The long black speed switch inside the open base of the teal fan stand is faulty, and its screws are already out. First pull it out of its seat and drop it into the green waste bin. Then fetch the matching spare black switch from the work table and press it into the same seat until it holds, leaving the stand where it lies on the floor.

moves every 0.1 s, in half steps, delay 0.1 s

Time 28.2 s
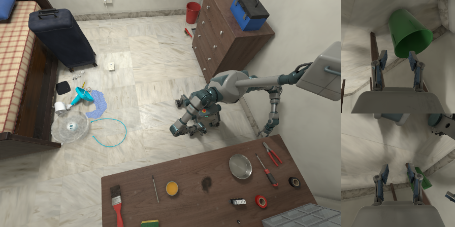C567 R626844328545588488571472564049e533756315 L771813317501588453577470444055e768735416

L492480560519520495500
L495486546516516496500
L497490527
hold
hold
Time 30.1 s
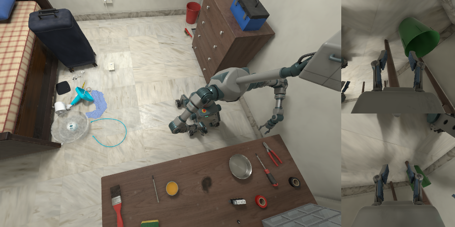C567 R626837327546588487571472564049e531753320 L770803328498594465567475430055e770721421

R500448500e494460519 L498446501499500498500e492472503
R498446501e494460519 L500442500e492470503
R498448501e495460517 L497446499e492472501
R500454500e498460513 L498454501e492476501
R500458500e502462512 L498458501500500500500e491476499
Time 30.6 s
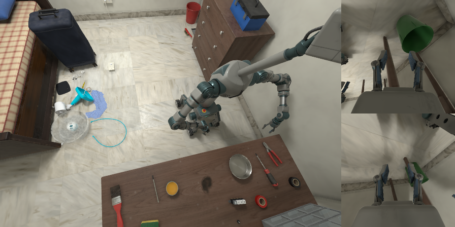C567 R627822327546588487571472564049e529739327 L770788328499593464567474430055e768710423

R500458500e502460512 L498454501e492472501
R498456501497500499500e500458513 L498454501e491472499
R498458501e502458512 L498456501e491474499
R498456501500500500500e502458510 L499456503500500500500e491472499
R500454500e502458510 L498452501e491470499
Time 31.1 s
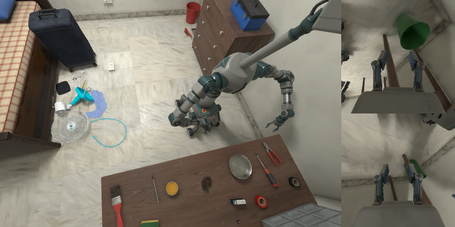C567 R627811327546588487571473564049e529728330 L770777328498593464567474430055e766701424

R499456503e502458510 L498454501e492470496
R499456503e502460510 L499454503e492468496
R499456503e502460510 L499456503e492470496
R498458501e502460510 L498458501e492470496
R498460501e503460509 L498460501e492470496
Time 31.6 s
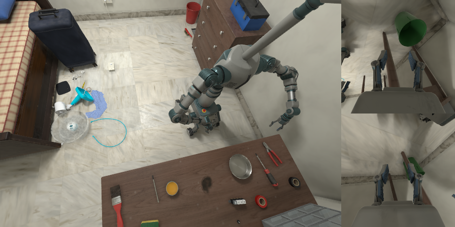C567 R627801327546588487571472564049e528719333 L770766328498593464567474430055e764693424

R499456503e501460508 L498456501e492468496
R499456503e501460508 L499454503e492470496
R498460501e502462510 L497458503e492470496
R498458501e501460508 L498456501e492468496
R497458503e501460508 L498458501e492468495
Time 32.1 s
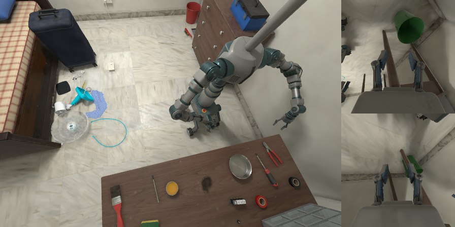C567 R627790327546588487571472564049e528708336 L770756328498593464567474430055e762684425

R499458503e501460508 L499456503e492468495
R499458503502500499500e503462509 L497456503e492466496
R499454503e501460508 L498452501502500499500e494464496
R498454501e501462508 L498454501e494466494
R499460503e502464510 L498458501e492468496
